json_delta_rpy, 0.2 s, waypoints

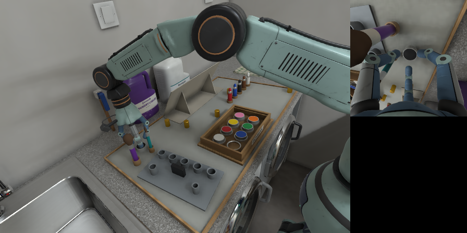R 580 213 56, -15 -1 -99, 88 -45 -13, 42, tips 0 -29 147, 26 15 147, -25 15 146. Base. Camera 96 469 475, 61 -58 -55, -75 -65 -15

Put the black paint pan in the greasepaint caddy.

{"arm": {"position": {"x": 0.0, "y": 0.0, "z": -2.6}, "rotation": {"roll": 0.1, "pitch": -0.2, "yaw": 0.1}, "thumb": {"thumb_x": 0.0, "thumb_y": 0.1, "thumb_z": 0.0}, "index": {"index_x": -0.5, "index_y": -0.6, "index_z": -0.2}, "middle": {"middle_x": -0.3, "middle_y": -0.4, "middle_z": -0.1}}}
